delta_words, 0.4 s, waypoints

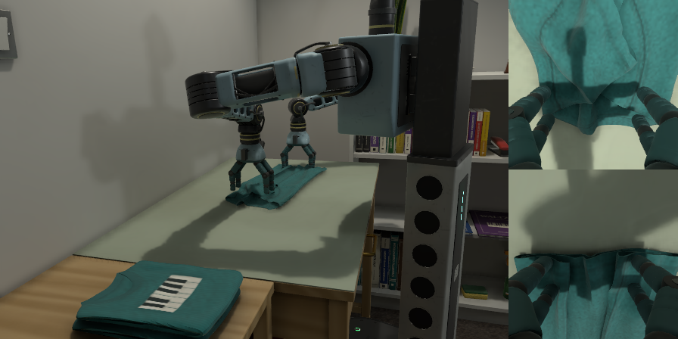R 155 394 1592, 0 100 0, 93 0 -36, 87, tips 18 -53 132, 19 50 131, -19 50 132, -19 -51 132. L -19 370 1248, 1 100 0, 91 -1 -42, 95, tips 19 56 131, 19 -55 132, -19 -55 131, -19 56 131. Base. Camera 413, -1 25 97, 100 3 0

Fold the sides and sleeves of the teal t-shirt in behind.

R down 1 tipaway 0 open 1t500500500m500500500r500500500 L down 23 tipaway 0 open 1t500500500i500499500m500499500r500501500
